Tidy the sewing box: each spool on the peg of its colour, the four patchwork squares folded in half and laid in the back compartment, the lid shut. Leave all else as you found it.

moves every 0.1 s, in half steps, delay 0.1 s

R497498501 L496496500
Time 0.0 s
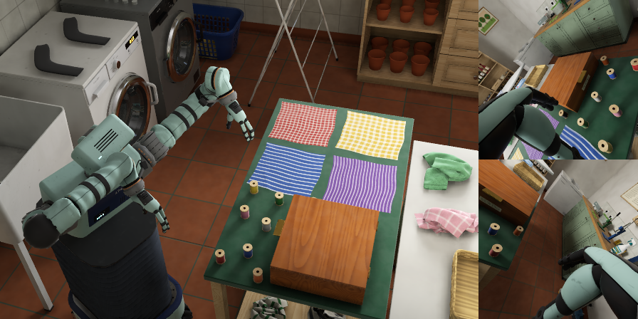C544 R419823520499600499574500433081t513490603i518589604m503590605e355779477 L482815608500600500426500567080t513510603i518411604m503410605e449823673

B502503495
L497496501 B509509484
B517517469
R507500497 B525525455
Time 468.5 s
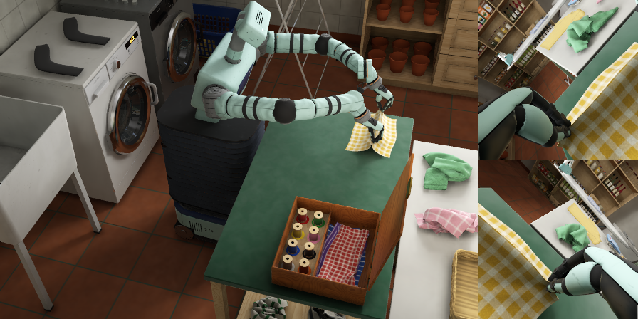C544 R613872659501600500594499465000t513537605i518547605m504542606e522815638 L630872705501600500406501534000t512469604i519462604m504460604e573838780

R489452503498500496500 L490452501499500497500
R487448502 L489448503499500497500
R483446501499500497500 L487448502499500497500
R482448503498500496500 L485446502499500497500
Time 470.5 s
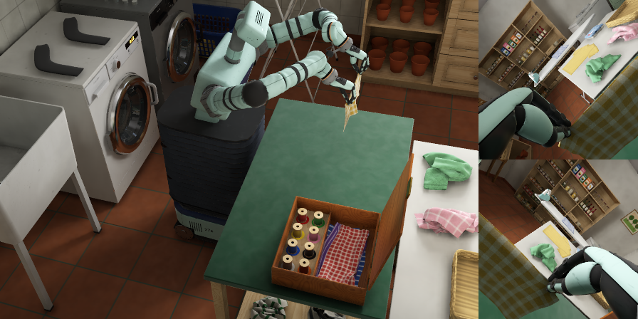C544 R584828664519598493592479466000t513537605i518547605m504542606e496787627 L602828710519598493408520534000t512469604i519462604m504460604e570813792

R492496502
hold
hold
hold
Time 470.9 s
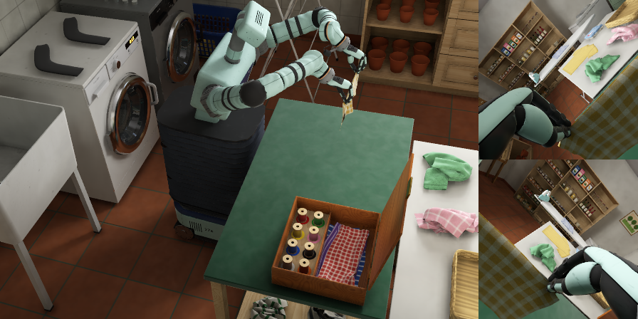C544 R582828665520598493592479466000t513537605i518547605m504542606e494786627 L601828710519598493408520533000t512469604i519462604m504460604e570812793

hold
L496496500
R497496501
R497496501
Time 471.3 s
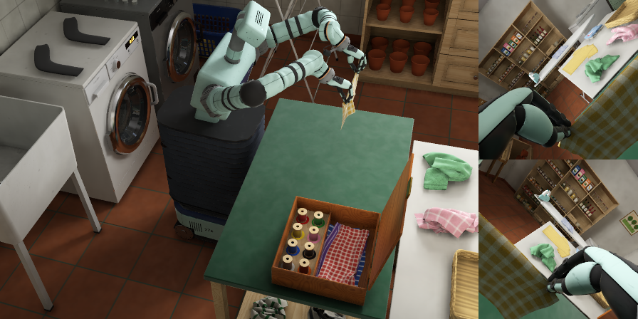C544 R582827665520598493592479466000t513537605i518547605m504542606e494786627 L601827710519598493408520533000t512469604i519462604m504460604e570812793

hold
hold
hold
hold
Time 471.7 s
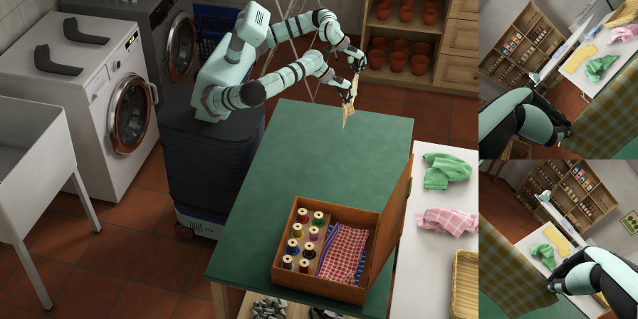C544 R582827665520598493592479466000t513537605i518547605m504542606e494786627 L601827710519598493408520533000t512469604i519462604m504460604e570812793

hold
hold
hold
hold
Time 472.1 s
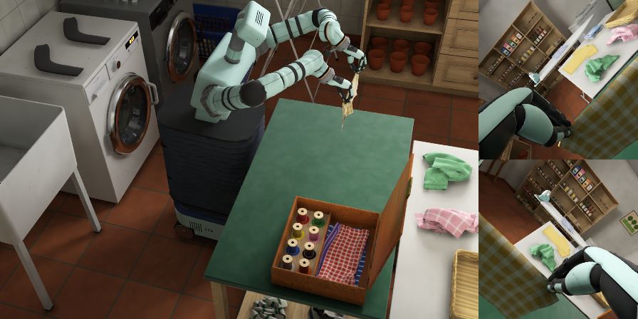C544 R582827665520598493592479466000t513537605i518547605m504542606e494786627 L601827710519598493408520533000t512469604i519462604m504460604e570812793

hold
hold
hold
hold
B500497500
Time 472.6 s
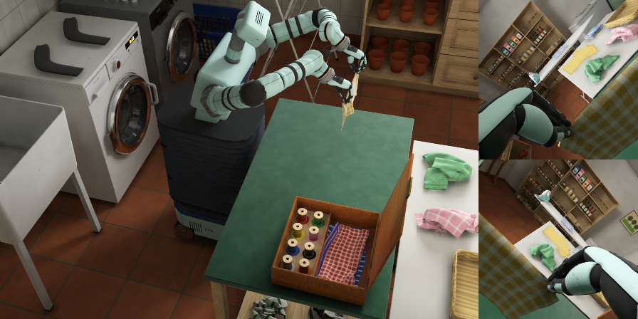C544 R582827665520598493592479466000t513537605i518547605m504542606e494786627 L601827710519598493408520533000t512469604i519462604m504460604e570812793

B500491500
B500484501
B500477501
B500471501
